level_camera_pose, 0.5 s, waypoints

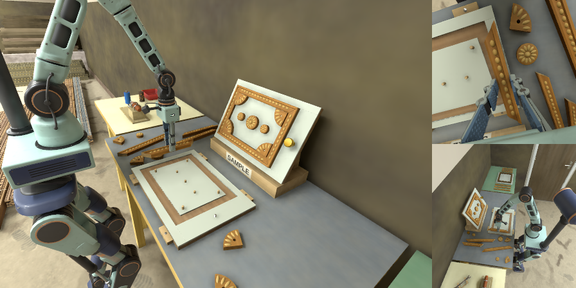R -176 486 840, 1 100 1, -55 0 83, 28. Base. Camera 558, 2 49 87, 100 -4 0
R456621460501600501445500583028 B500500500

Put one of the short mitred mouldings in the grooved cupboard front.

R455626452501600500443501582018
